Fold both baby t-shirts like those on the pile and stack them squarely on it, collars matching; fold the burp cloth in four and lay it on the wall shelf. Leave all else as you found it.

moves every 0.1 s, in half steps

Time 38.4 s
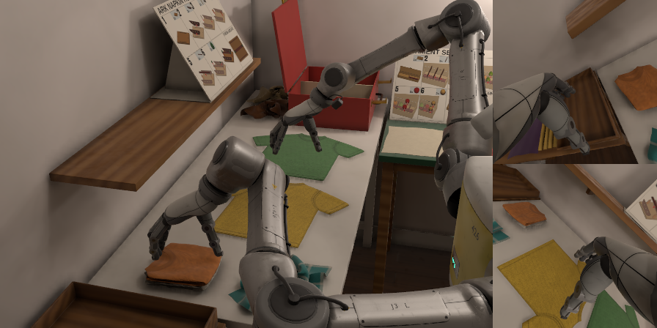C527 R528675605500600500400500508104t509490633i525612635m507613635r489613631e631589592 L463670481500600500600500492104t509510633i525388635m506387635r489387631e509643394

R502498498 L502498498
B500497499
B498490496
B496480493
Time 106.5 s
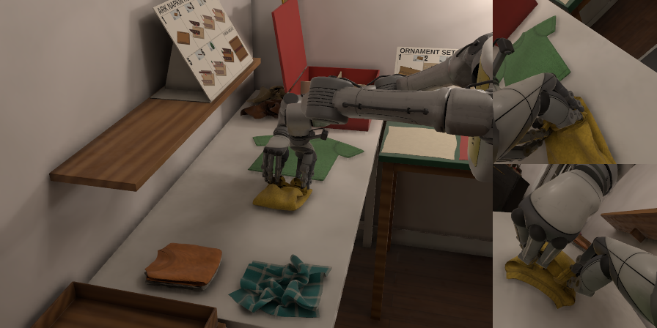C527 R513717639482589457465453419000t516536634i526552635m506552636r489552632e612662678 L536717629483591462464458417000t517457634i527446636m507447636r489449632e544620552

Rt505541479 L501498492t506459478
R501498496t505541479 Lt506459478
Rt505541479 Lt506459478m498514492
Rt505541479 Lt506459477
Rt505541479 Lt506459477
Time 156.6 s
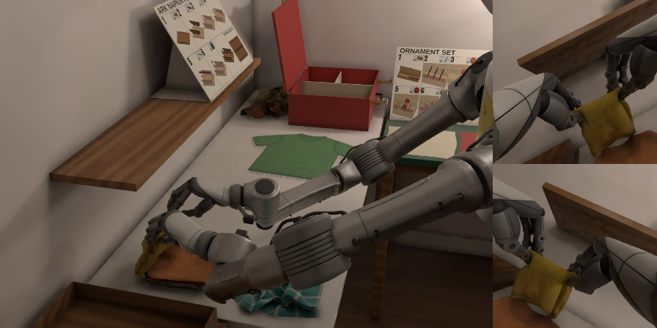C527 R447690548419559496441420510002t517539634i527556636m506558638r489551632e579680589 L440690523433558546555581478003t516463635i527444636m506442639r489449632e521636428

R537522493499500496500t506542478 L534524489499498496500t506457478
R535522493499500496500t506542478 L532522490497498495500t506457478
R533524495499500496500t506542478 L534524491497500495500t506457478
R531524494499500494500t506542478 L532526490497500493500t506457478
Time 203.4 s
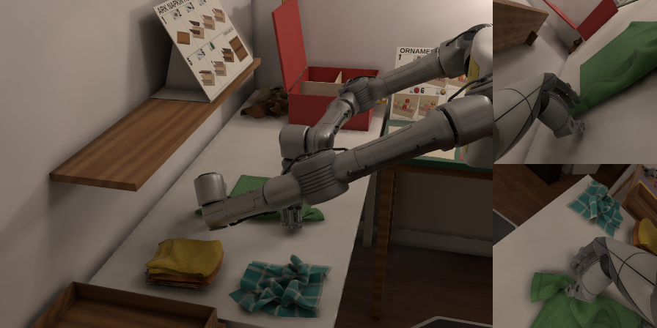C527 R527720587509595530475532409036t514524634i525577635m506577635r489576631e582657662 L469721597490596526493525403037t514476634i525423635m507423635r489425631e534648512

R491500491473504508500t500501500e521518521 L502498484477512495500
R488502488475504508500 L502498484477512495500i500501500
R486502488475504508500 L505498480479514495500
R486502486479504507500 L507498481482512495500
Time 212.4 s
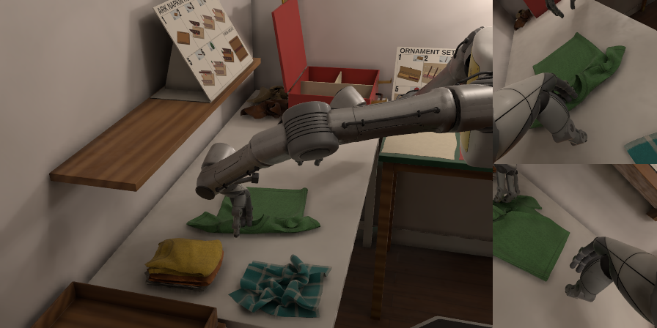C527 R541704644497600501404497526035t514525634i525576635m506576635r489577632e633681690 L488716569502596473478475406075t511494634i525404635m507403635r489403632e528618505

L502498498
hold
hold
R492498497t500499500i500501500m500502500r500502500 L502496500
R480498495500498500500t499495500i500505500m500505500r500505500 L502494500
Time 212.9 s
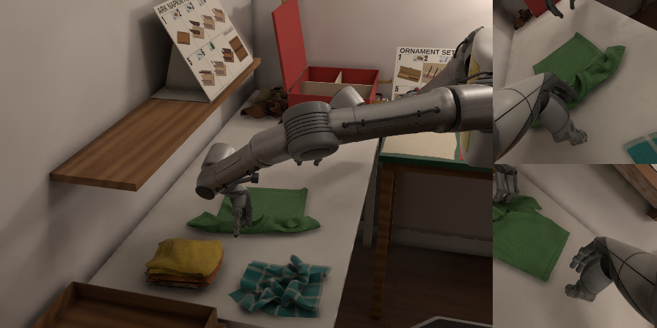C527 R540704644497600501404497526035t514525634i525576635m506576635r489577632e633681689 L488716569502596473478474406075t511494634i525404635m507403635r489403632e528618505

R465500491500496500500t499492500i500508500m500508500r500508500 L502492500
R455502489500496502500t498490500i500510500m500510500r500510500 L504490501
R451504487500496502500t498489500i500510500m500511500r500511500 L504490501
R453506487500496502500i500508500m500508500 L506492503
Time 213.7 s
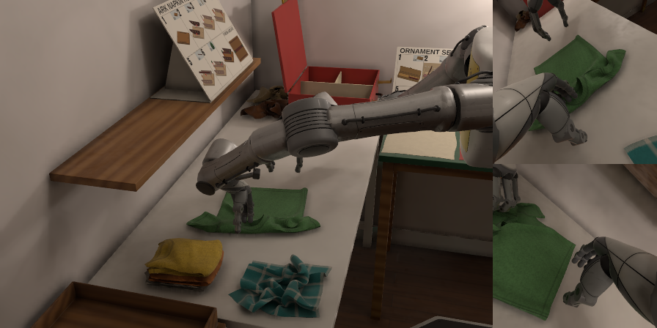C527 R520707638497600501402497521066t512510634i525592635m506592635r489592632e618679683 L489713571502596473478474406075t511494634i525404635m507403635r489403632e528616505

R454508483500498502500 L507498507
R454508481500498502500 L509498509
R456514482 L510498512
R458518484 L510498512
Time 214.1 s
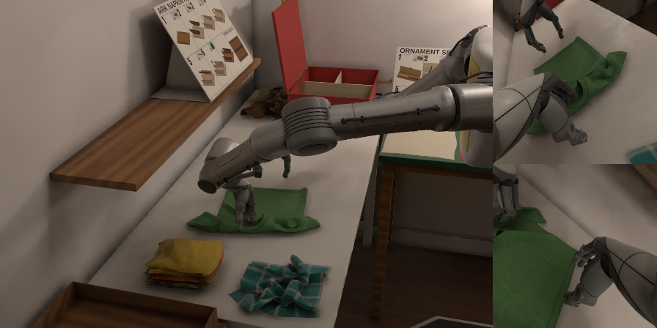C527 R510710634497600501402497520066t512510634i525592635m506592635r489592632e610678678 L490713573502596473478474406075t511494634i525404635m507403635r489403632e527616506

R467526487 L509502509
R477536493500498502500 L507504509
R488544496 L505510507
R496548501 L503514505
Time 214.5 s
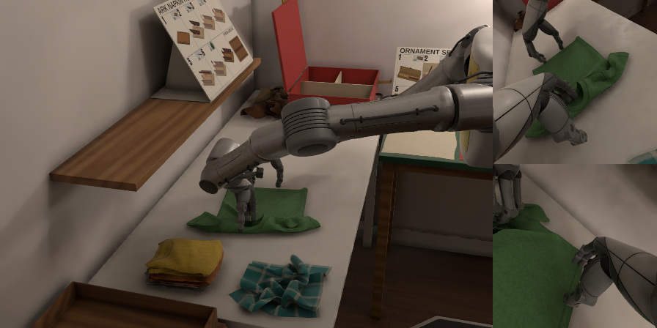C527 R505718633497600501402497519066t512510634i525592635m506592635r489592632e608679673 L491715575502596473478474406075t511494634i525404635m507403635r489403632e527617507

R502540500e503508492 L504514501
R502528498 L502510500
R502512500
hold
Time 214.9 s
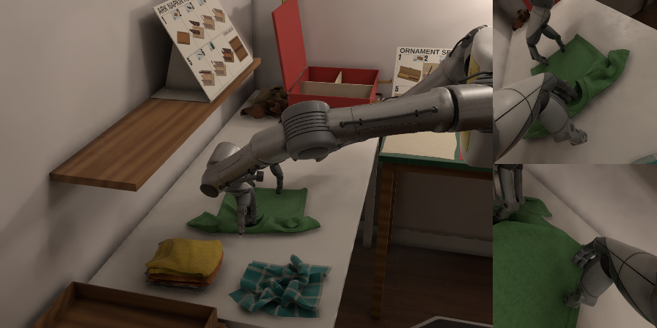C527 R505723633497600501402497519066t512510634i525592635m506592635r489592632e609681672 L491717575502596473478474406075t511494634i525404635m507403635r489403632e527619508

hold
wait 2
R505504507
R508504513500502500500
R511502522
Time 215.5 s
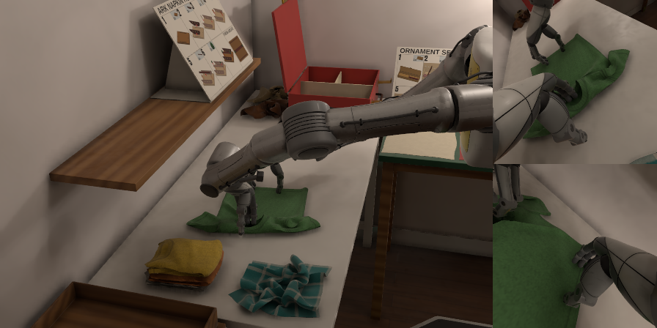C527 R506723634497600500402497520066t512510634i525592635m506592635r489592632e609681673 L491717575502596473478474406075t511494634i525404635m507403635r489403632e527619508

R514502528502504500500
R516502533502504502500
R516502533
R516502531500502500500
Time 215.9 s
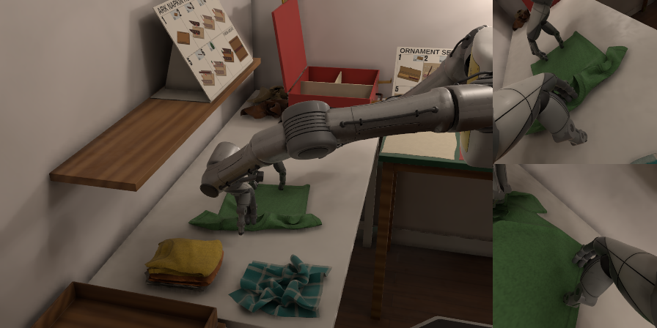C527 R508723640497600501402497522066t512510634i525592635m506592635r489592632e613681676 L491717575502596473478474406075t511494634i525404635m507403635r489403632e527619508

R516504531500504500500
R516504533
R516502533t500499500
R518502531500502500500
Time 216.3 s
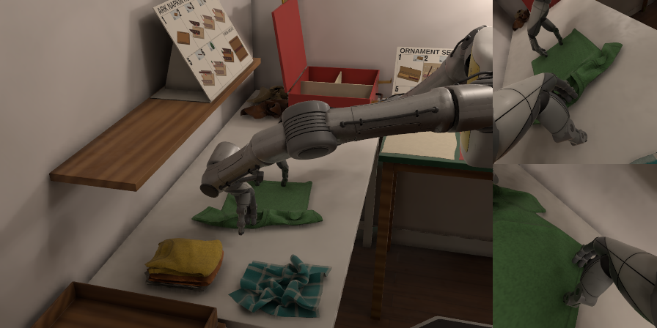C527 R510723646497600501403497524066t512510634i525592635m506592635r489592632e616681679 L491717575502596473478474406075t511494634i525404635m507403635r489403632e527619508

R518502531500504500500
R516502531
R516502531502504502500e516496518
R518502531
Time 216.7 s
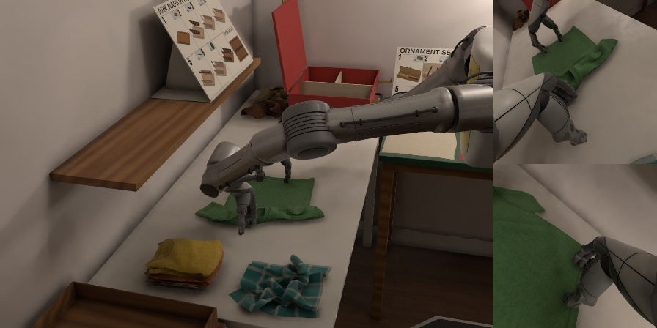C527 R513723652497600501404496526066t512510634i525592635m506592635r489592632e619680683 L491717575502596473478474406075t511494634i525404635m507403635r489403632e527619508

R518502531500504500500
R518504531
R516502529500502500500
R518502529502502502500
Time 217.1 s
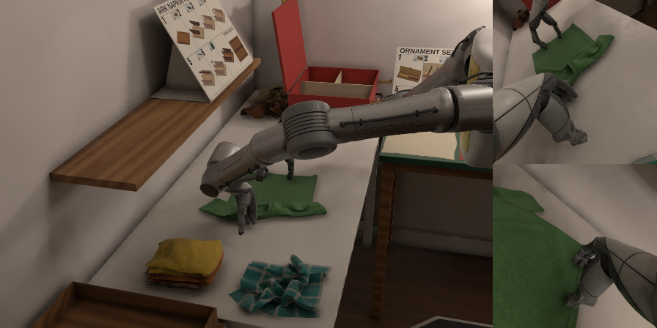C527 R516723658497600501404497528066t512510634i525592635m506592635r489592632e623680686 L491717575502596473478474406075t511494634i525404635m507403635r489403632e527619508

R518502529502502502500
R517502525500502500500t500499501
R512502518500502500500
R506502511
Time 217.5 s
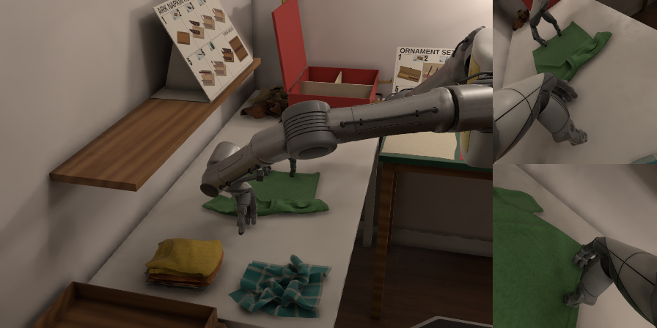C527 R518723662497600501405497530067t512509634i525592635m506592635r489592632e626679688 L491717575502596473478474406075t511494634i525404635m507403635r489403632e527619508

hold
R504504503t500501499i500497500m500499500r500497500
Rt500507499i500494500m500498500r500494500
Rt500513499i499492500m500496500 L504496501
Rt501512500i500493500m500495500r500495500 L508488503500498500500
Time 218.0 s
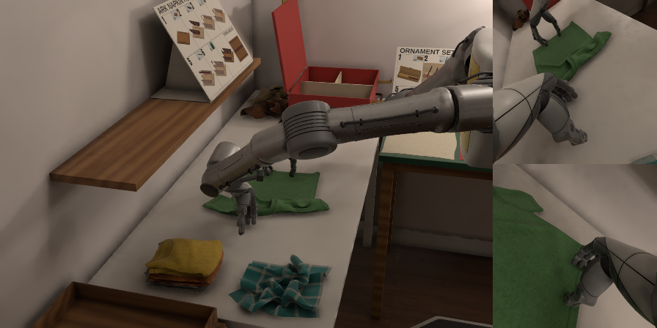C527 R518723662497600501405497530059t512513634i525587635m506590635r489587632e626679689 L491717575502596473478474406075t511494634i525404635m507403635r489403632e527619508

Rt500508500m500495500r500495500 L513476506500496500500
Rt500504500i500497500m500495500r500493500 L522464513500492500500e495464505
Rt500502500i500498500m500496500r500494500 L531458521500490500500
Rr500495500 L538464530500488500500
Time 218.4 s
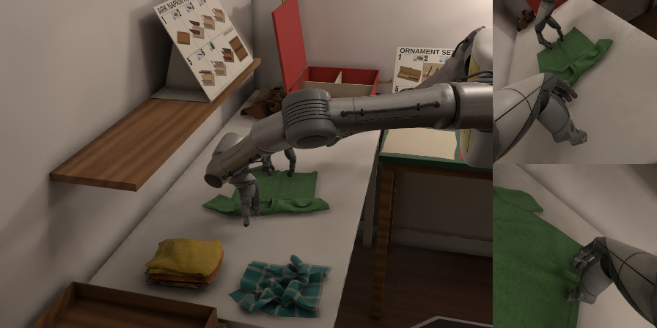C527 R518723662497600501405497530049t513518634i525582635m506584635r489580632e626679689 L495711578503596473482474405075t511494634i525404635m507403635r489403632e527611508

Ri500499500m500498500 L544478533500486500500
Rt500501500i500499500r500498500 L547488537500484500500
Rr500498500 L549492539500484500500
Rm500499500 L549492541500486498500
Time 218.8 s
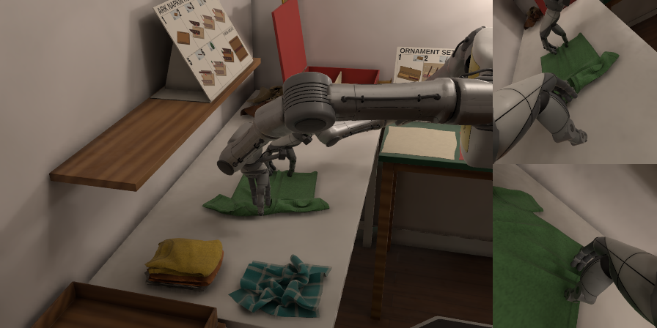C527 R518723662497600501405497530047t513518634i525581635m506582635r489577632e626679689 L504708585506596474493474404075t511494634i525404635m507403635r489403632e527604511

L549494541500488498500
L547496541500490500500
L547498539500492500500
L545508539
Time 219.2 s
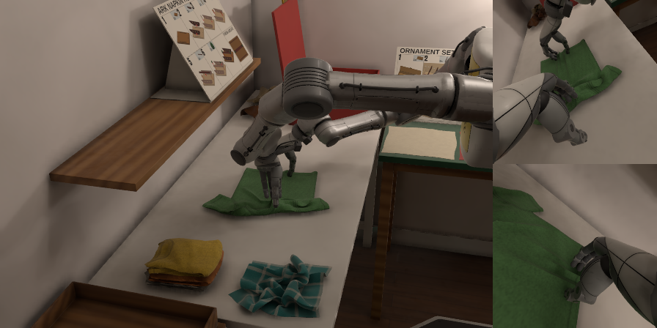C527 R518723662497600501405497530047t513518634i525580635m506581635r489576632e626679689 L514707594509596474500474403075t511494634i525404635m507403635r489403632e528599518

L542520534
L531536525
L518548513
L508546503
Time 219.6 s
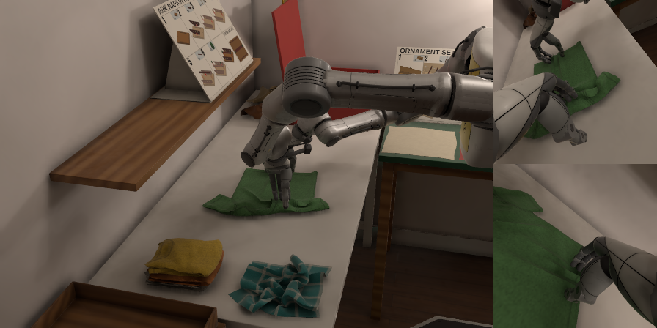C527 R518723662497600501405497530047t513518634i525580635m506581635r489576632e626679689 L520714599509596474501474404075t511494634i525404635m507403635r489403632e528603525

L504534501
L502518498
L502506498
hold
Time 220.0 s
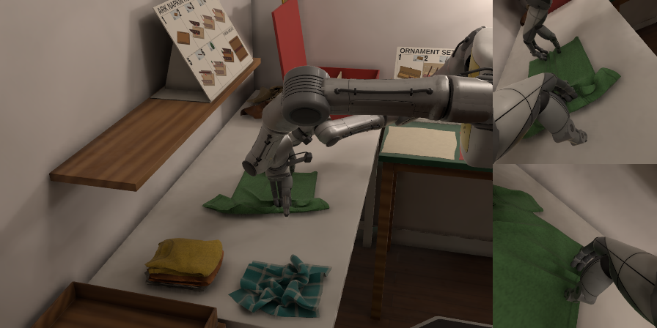C527 R518723662497600501405497530047t513518634i525580635m506581635r489576632e626679689 L520719600509596474501474403075t511494634i525404635m507403635r489403632e528607526

Lr500500499
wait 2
L501500494
L502500486
L501498478
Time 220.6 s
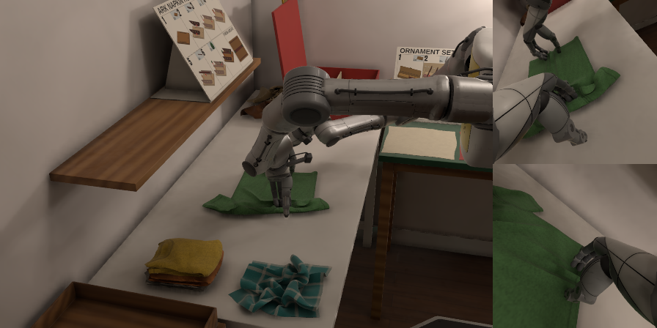C527 R518723662497600501405497530047t513518634i525580635m506581635r489576632e626679689 L520719599509596474501474403075t511494634i525404635m507403635r489403631e527607525

L502498472m499500500
L500498470r500501501
L502500470
L500500472
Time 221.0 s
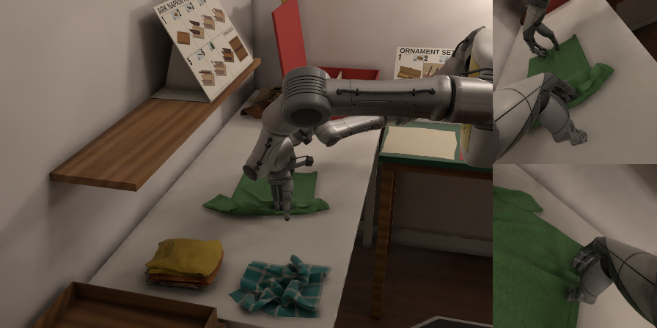C527 R518723662497600501405497530047t513518634i525580635m506581635r489576632e626679689 L520719593509596475501474403075t511494634i525404635m506403635r489403631e527606520

L500500472m501500500
L502500470
L502500470
L502500470
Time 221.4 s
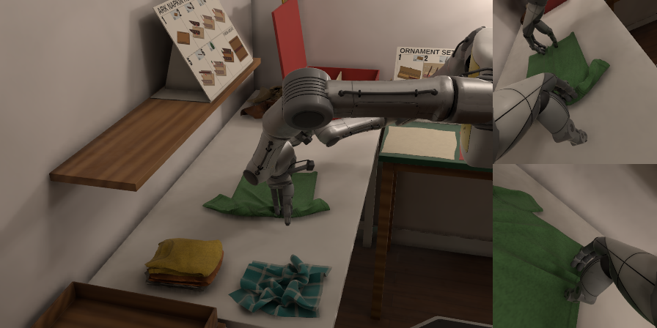C527 R518723662497600501405497530047t513518634i525580635m506581635r489576632e626679689 L520719587509596475501474403075t511494634i525404635m507403635r489403632e527605515

L502500470
L502500470
L502500470
L500498472
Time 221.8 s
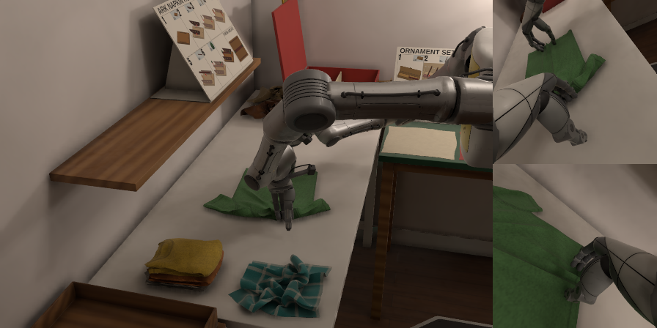C527 R518723662497600501405497530047t513518634i525580635m506581635r489576632e626679689 L521719581509596474501474403075t511494634i525404635m507403635r489403632e527604510

L500498472
L502498472
L502500470
L502500472
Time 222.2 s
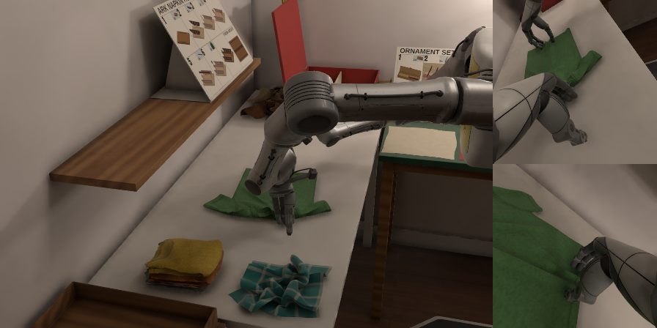C527 R518723662497600501405497530047t513518634i525580635m506581635r489576632e626679689 L521719575509596474501474403075t511494634i525404635m507403635r489403632e528604505

L502498472
L502498472
L502498470
L502496472
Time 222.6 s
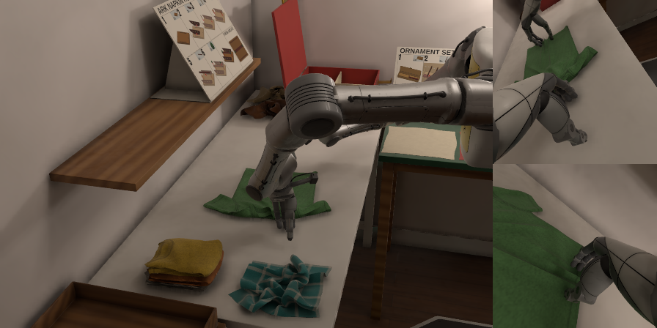C527 R518723662497600501405497530047t513518634i525580635m506581635r489576632e626679689 L521719570509596474501474403075t511494634i525404635m507403635r489403632e528603500

L500494474
L501496478
L503498482
hold
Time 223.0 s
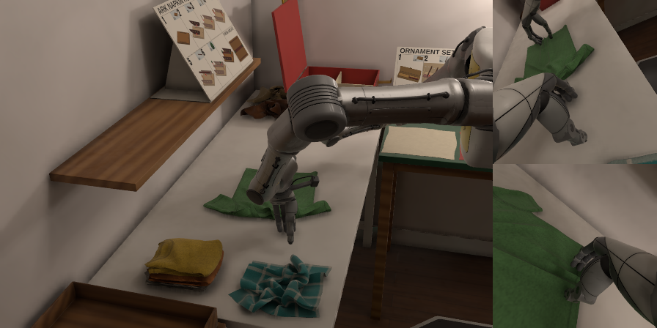C527 R518723662497600501405497530047t513518634i525580635m506581635r489576632e626679689 L521719565509596474501474403075t511494634i525404635m507403635r489403632e529602495

hold
L502498500
hold
hold
L500492502
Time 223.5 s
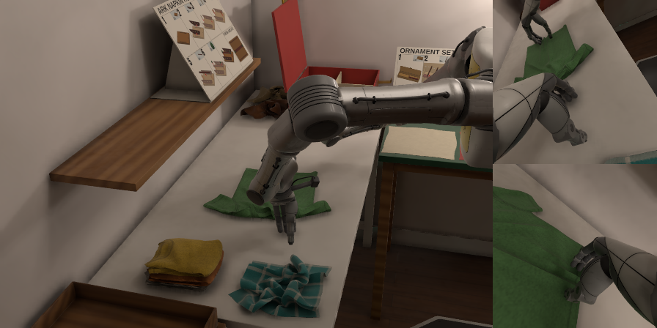C527 R518723662497600501405497530047t513518634i525580635m506581635r489576632e626679689 L521719564509596474501474403075t511494634i525404635m507403635r489403632e529602495

L497484506
L494472513500502500500
L491464519500506500500
L486466524500508500500
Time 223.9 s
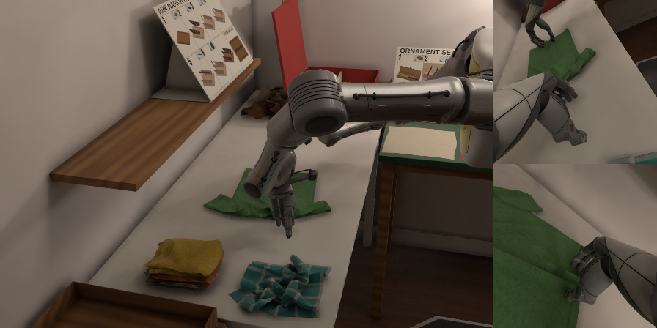C527 R518723662497600501405497530047t513518634i525580635m506581635r489576632e626679689 L519714567508596474499474403075t511494634i525404635m507403635r489403632e529599496

L484472530500508500500
L483480536500508500500
L482484540500510500500
L484490542500510500500
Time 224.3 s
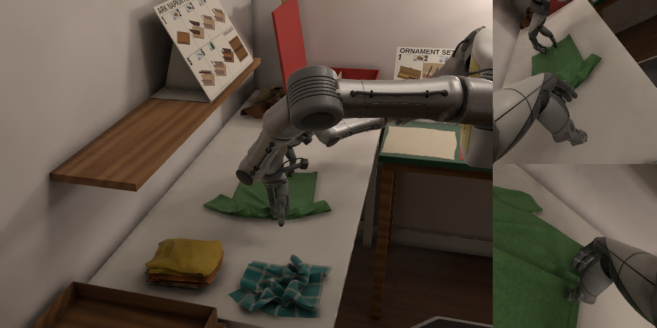C527 R518723662497600501405497530047t513518634i525580635m506581635r489576632e626679689 L516710572507596474494474404075t511494634i525404635m507403635r489403632e529599501

L484492542500510500500
L482494542500510502500
L482494542500510502500
L484496542500508500500
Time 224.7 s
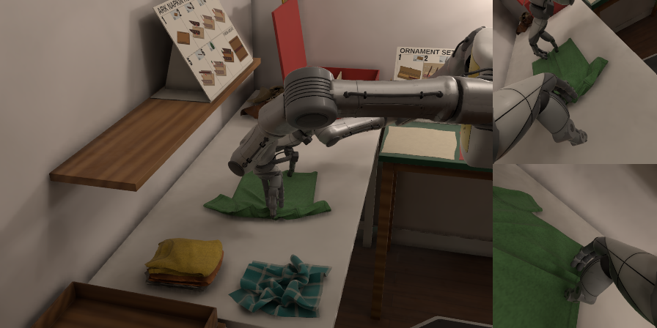C527 R518723662497600501405497530047t513518634i525580635m506581635r489576632e626679689 L511708582505596473486474405075t511494634i525404635m507403635r489403632e527602509

L482496542500508500500
L482496542
L482498542502504502500
L482504540
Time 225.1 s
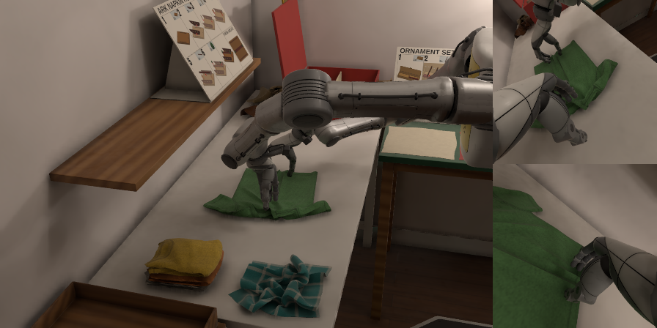C527 R518723662497600501405497530047t513518634i525580635m506581635r489576632e626679689 L508708590504596473482474405075t511494634i525404635m507403635r489403632e527605517

L483512536
L486524530500500500500
L491532523
L494540513
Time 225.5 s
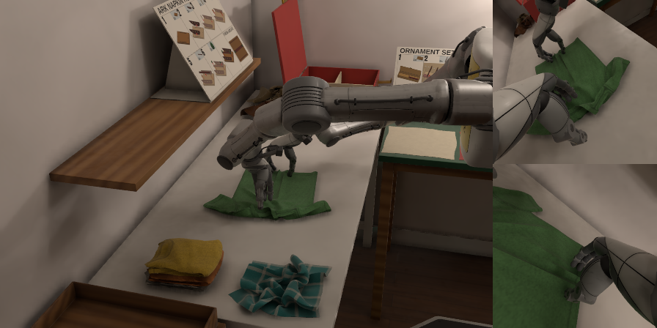C527 R518723662497600501405497530047t513518634i525580635m506581635r489576632e626679689 L504713598504596473481474405075t511494634i525404635m507403635r489403632e527612524

L497542504
L498534488
L492516471
L490504458
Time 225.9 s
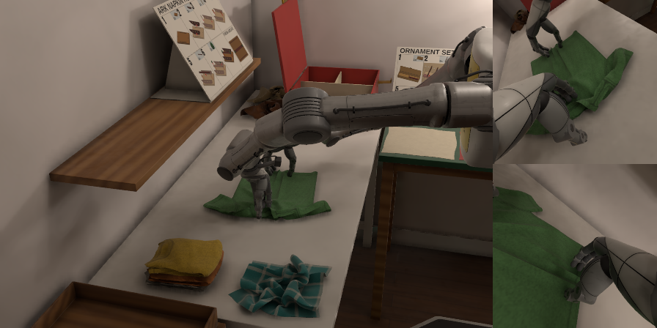C527 R518723662497600501405497530047t513518634i525580635m506581635r489576632e626679689 L503719596504596473481474405075t511494634i525404635m507403635r489403632e527618523

L488500454
L486498454
L486498454
L486498454
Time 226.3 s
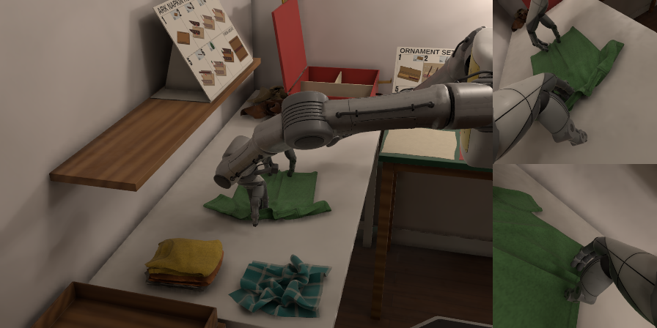C527 R518723662497600501405497530047t513518634i525580635m506581635r489576632e626679689 L500719587503596473481474405075t511494634i525404635m507403635r489403632e527617516

L488500456
L488498456
L488498456
L488498454
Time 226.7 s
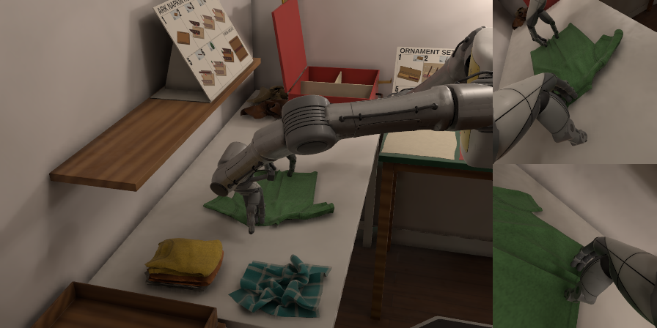C527 R518723662497600501405497530047t513518634i525580635m506581635r489576632e626679689 L497719578503596473481474405075t511494634i525404635m507403635r489403632e527617509

L488498454
L488496454
L490494456
L493492463
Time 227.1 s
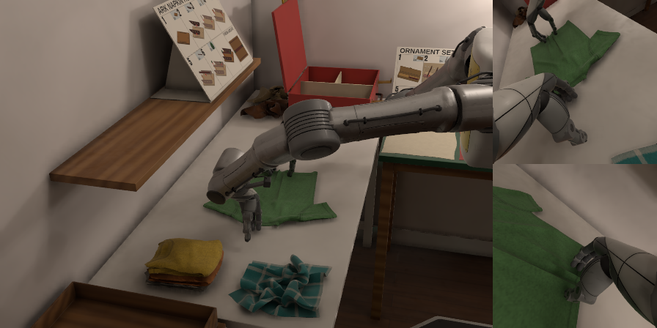C527 R518723662497600501405497530047t513518634i525580635m506581635r489576632e626679689 L494719568503596473481474405075t511494634i525404635m507403635r489403632e528616502

L494490471
L498492484
L501496492
hold
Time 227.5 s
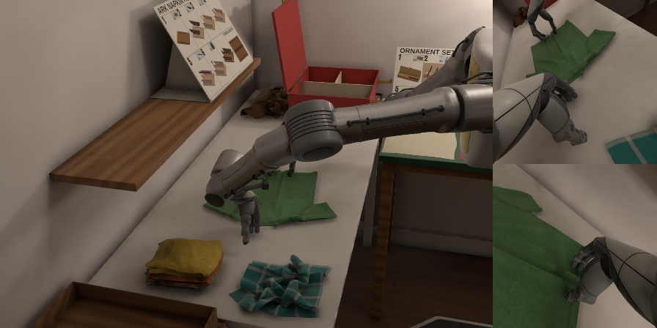C527 R518723662497600501405497530047t513518634i525580635m506581635r489576632e626679689 L494718564503596473481474405075t511494634i525404635m507403635r489403632e528615499

hold
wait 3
L502498502
hold
hold
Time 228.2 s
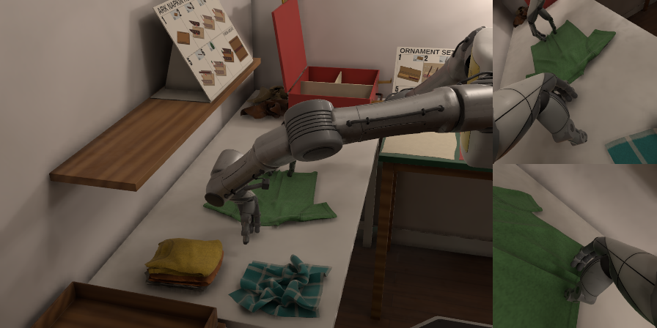C527 R518723662497600501405497530047t513518634i525580635m506581635r489576632e626679689 L494718564504596473481474405075t511494634i525404635m507403635r489403632e528615499

hold
Rt500501500
Rt499495501i500507501m500506501r500508501
R504502501t498487501i500516501m500515501r500520501
Rt497483500i500519500m500519500r500519501
Rt497484499i500514499r500516499
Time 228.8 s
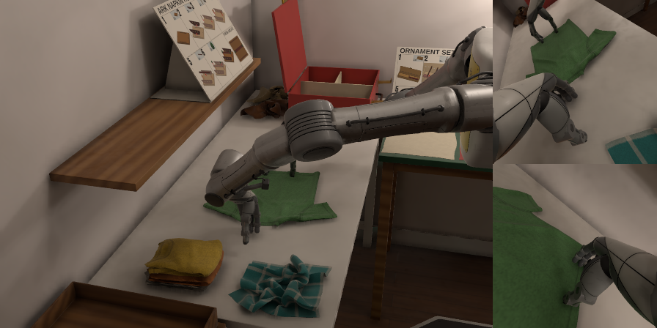C527 R518723662497600501405497530076t511506635i525598636m506598636r489595633e626679689 L493718564504596473481474405075t511494634i525404635m507403635r489403632e528615499

Rt498487498r500509498
Rt499491499
Rt499494499m500501500
Rr500501500
Rt500498499
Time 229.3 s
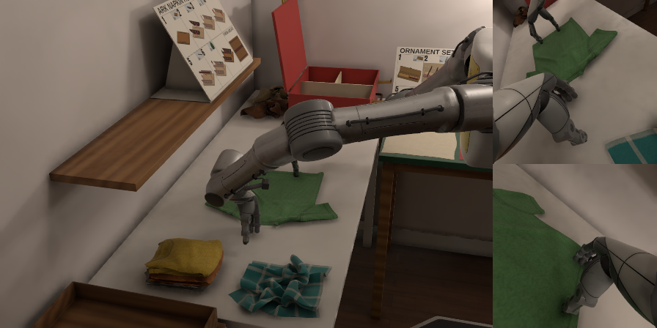C527 R518723662497600501405497530089t510496633i525602635m506601635r489602631e627679689 L494718564504596473481474405075t511494634i525404635m507403635r489403632e528615499

Rt500500499
hold
Rt500501500
R502498500t500502501
Rt500502501m500501500
